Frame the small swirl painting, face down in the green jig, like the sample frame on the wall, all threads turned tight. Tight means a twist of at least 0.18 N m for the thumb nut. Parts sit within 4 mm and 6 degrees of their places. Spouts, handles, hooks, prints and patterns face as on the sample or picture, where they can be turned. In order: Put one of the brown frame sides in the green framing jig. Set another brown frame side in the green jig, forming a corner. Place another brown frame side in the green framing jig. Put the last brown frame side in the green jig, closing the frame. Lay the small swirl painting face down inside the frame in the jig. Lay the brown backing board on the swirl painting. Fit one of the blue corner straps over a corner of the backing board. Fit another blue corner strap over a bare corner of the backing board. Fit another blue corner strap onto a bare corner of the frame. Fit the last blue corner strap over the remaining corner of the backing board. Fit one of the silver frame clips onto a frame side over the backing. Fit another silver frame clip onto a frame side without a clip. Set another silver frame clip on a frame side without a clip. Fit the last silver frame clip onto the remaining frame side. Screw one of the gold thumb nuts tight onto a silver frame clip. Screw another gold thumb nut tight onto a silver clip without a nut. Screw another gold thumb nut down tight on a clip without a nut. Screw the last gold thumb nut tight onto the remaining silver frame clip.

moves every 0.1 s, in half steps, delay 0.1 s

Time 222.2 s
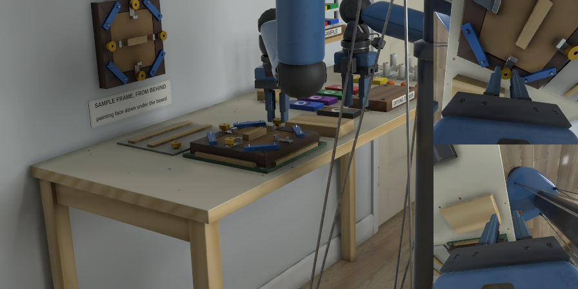C517 R581614682500600500577500436032e653569650 L533619677500600500414500551023e539576599

L498500499500618500500
L498500499500616500500
L500500500500618500500
L500500500500618500500
L500500500500618500500
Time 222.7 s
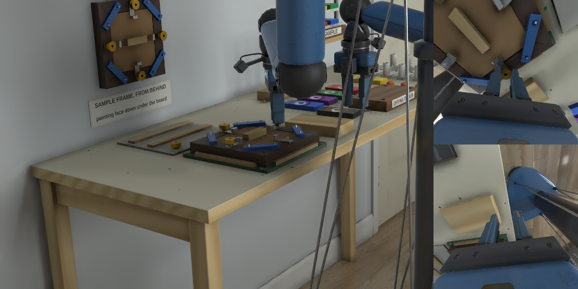C517 R581614682500600500577500436032e653569650 L533619677500600500508500600023e539576599

L500500500500618500500
L500500500500616500500
L500500500500604500500
L500500500500586500510
L500500500500554500508
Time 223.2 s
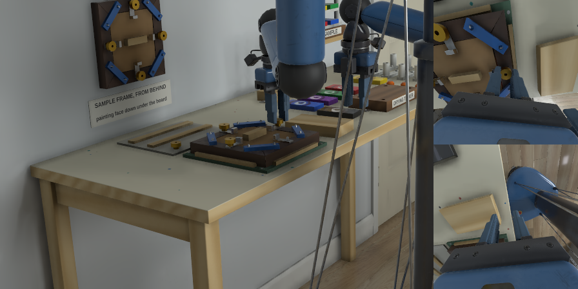C517 R581614682500600500577500436032e653569650 L533619677500600500590500543023e539576599

L500500500500522500500
hold
hold
hold
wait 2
L500496500500464500500
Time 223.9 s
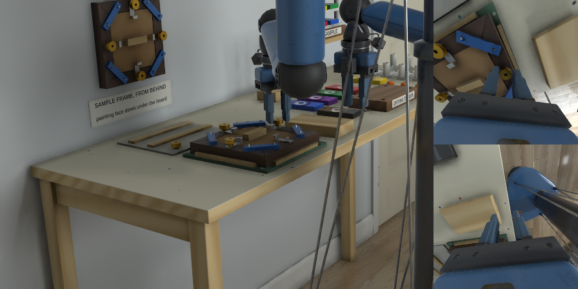C517 R581614682500600500577500436032e653569650 L533620677500600500596500527031e539576599

L500492500500424500500
L500494500501402498500
L500498500501390498500
L500500500500384500500
L500498500500382500500
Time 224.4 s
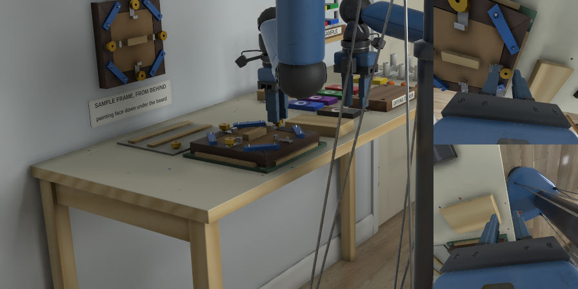C517 R581614682500600500577500436032e653569650 L533619677500600500547499588031e539576599

L500498500500382500500
L500500500498382499500
L500500500498382499500
L500500500500382500500
L500500500500382500500
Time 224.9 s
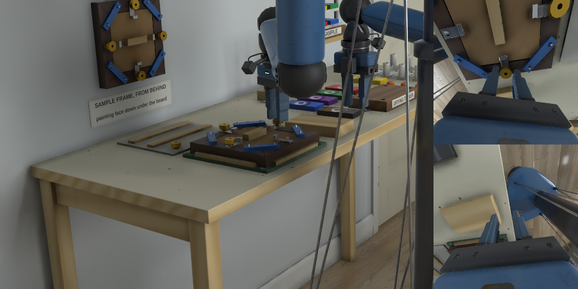C517 R581614682500600500577500436032e653569650 L533618677500600500441500581031e539576599

L500500500500382500500
L500500500500382500500
L500500500500384500500
L500500500500384500500
L500498500500382500500
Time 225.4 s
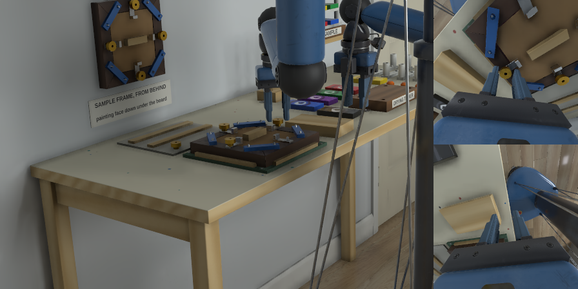C517 R581614682500600500577500436032e653569650 L533619677500600500402500482031e539576599

L500498500500382500500
L500500500501382498500
L501500498501382498500
L501500498500384500500
L500502500500396500500
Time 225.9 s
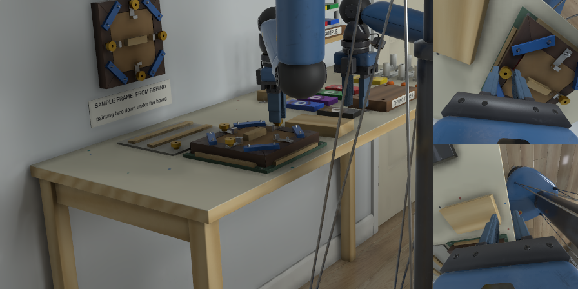C517 R581614682500600500577500436032e653569650 L533618677500600500474500404031e539576599

L500504500500414500483
L500504500500446500500
L500502500500484500500
L500500500500532500500
L500498500500572500500
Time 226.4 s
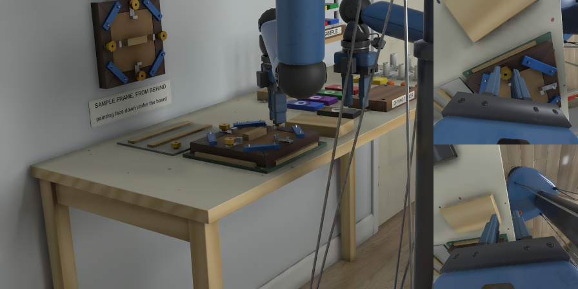C517 R581614682500600500577500436032e653569650 L533619677500600500522500402024e539576599

L500500500500598500500
L500500500500610500500
L500500500500616500500
L500500500500618500500
L500500500500618500500
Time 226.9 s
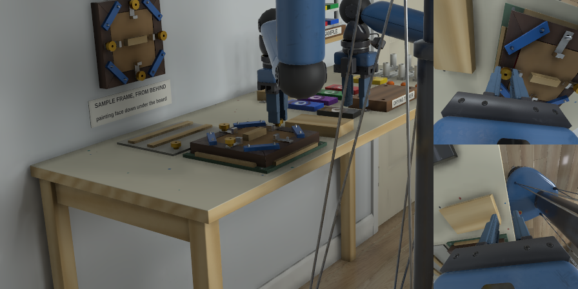C517 R581614682500600500577500436032e653569650 L533619677500600500431500428023e539576599

L500500500500618500500
L500500500500618500500
L500500500500618500500
L500500500500618500500
L500500500500618500500
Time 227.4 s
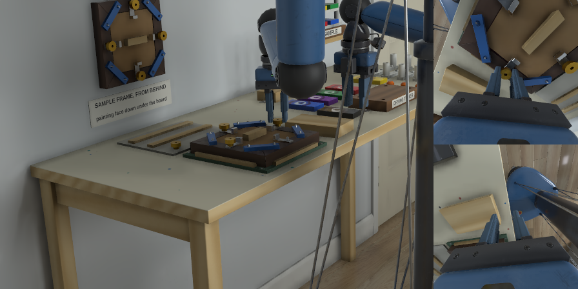C517 R581614682500600500577500436032e653569650 L533619677500600500405500530023e539576599

L500500500500618500500
L500500500500618500500
L500500500502618501500
L500500500502618501500
L500500500500618500500
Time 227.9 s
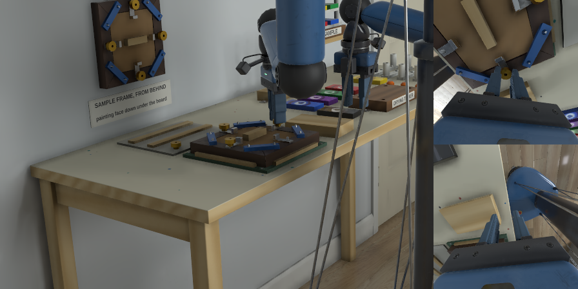C517 R581614682500600500577500436032e653569650 L533619677500600500486500599023e539576599

L500500500500618500500
L500500500500618500500
L500500500500614500500
L500500500500604500500
L500500500500588500510
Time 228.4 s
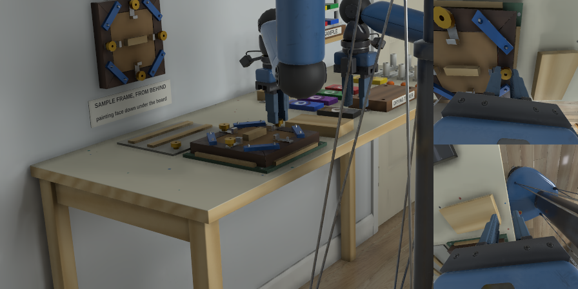C517 R581614682500600500577500436032e653569650 L533619677500600500582500558023e539576599

L500500500500554500508
L500500500500522500500
hold
hold
hold
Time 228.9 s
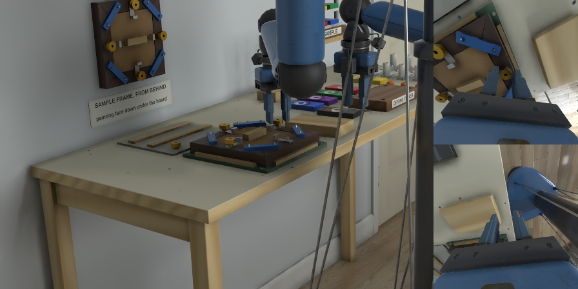C517 R581614682500600500577500436032e653569650 L533620677500600500596500527031e539576599

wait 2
L501496498500464500500
L500492500500424500500
L500494500500400500500
L500496500500388500500
L500500500500384500500
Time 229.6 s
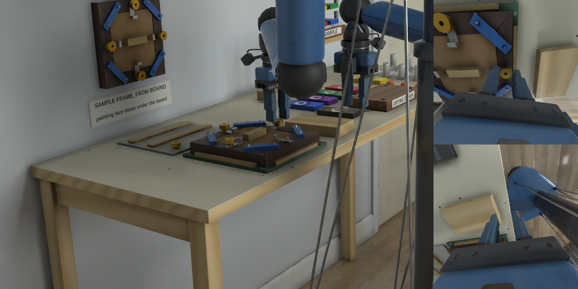C517 R581614682500600500577500436032e653569650 L533619677500600500573500568031e539576599

L500500500500384500500
L500500500500382500500
L500500500500382500500
L500500500500382500500
L500500500500382500500
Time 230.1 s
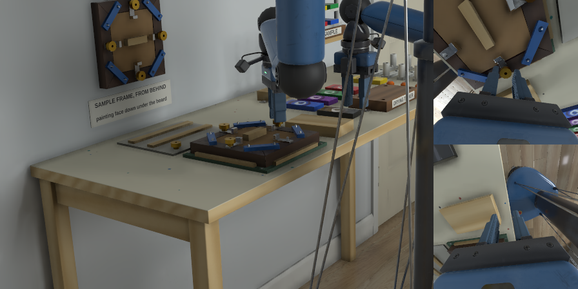C517 R581614682500600500577500436032e653569650 L533619677500600500471500596031e539576599

L500498500500384500500
L500498500500382500500
L500500500500382500500
L500500500500382500500
L500500500500382500500
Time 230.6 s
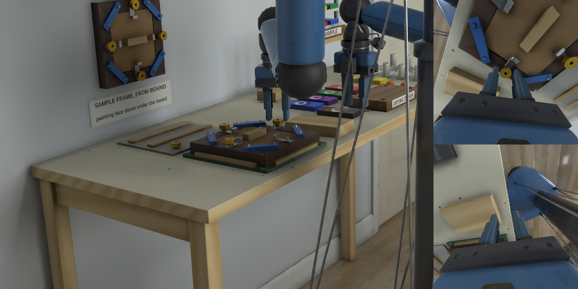C517 R581614682500600500577500436032e653569650 L533618677500600500401500515031e539576599

L500500500500384500500
L500500500500384500500
L500500500500382500500
L500500500501382498500
L500500500501384498500
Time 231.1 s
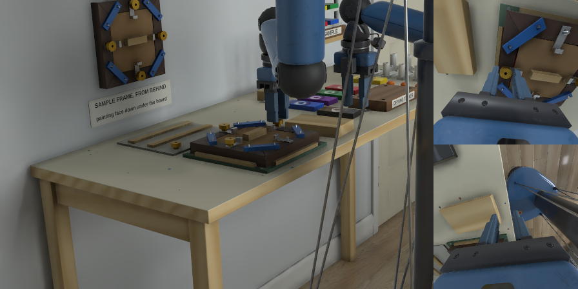C517 R581614682500600500577500436032e653569650 L533619677500600500443500418031e539576599

L501502498500396500500
L501504498500412500483
L500502500500446500500
L500500500500484500500
L500500500500528500500
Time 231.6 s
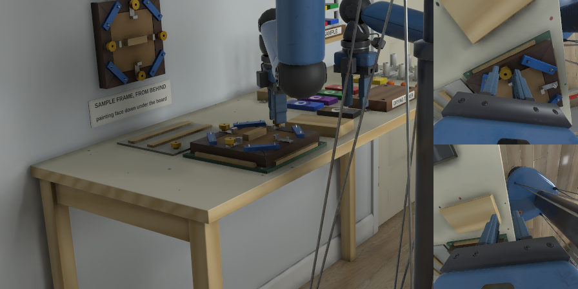C517 R581614682500600500577500436032e653569650 L533619677500600500525500403031e539576599

L500500500500564500500
L500500500500592500500
L500500500500610500500
L500500500500616500500
L500500500500616500500
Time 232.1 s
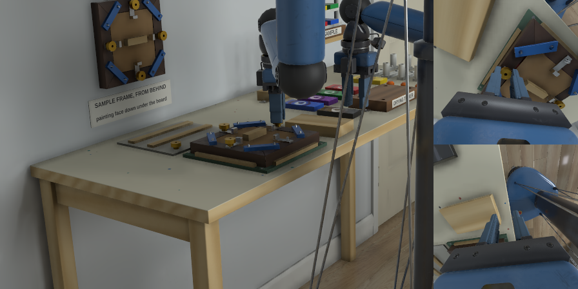C517 R581614682500600500577500436032e653569650 L533619677500600500462500408023e539576599

L500500500500618500500
L500500500500618500500
L500500500500618500500
L500500500500618500500
L500500500500618500500
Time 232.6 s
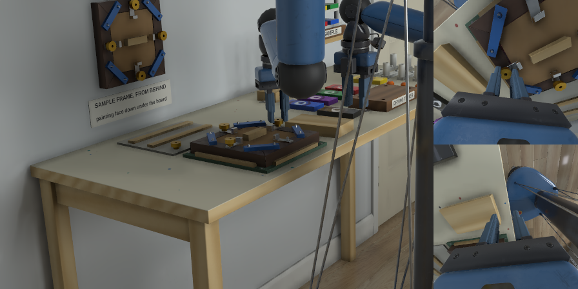C517 R581614682500600500577500436032e653569650 L533619677500600500400500494023e539576599

L500500500500618500500
L500500500502618501500
L500500500502618501500
L500500500500618500500
L500500500500618500500
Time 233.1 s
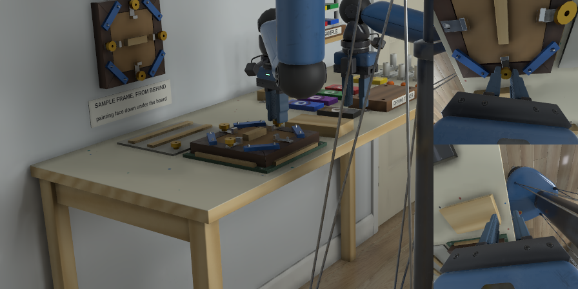C517 R581614682500600500577500436032e653569650 L533619677500600500451500587023e539576599

L500500500500618500500
L500500500500616500500
L500500500500616500500
L500500500500616500500
L500500500500602500500
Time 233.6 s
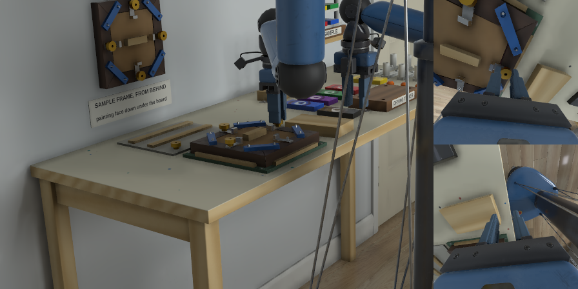C517 R581614682500600500577500436032e653569650 L533619677500600500557500582023e539576599

L501500498500580500500
L501500498500546500500
L500500500500518500500
hold
hold
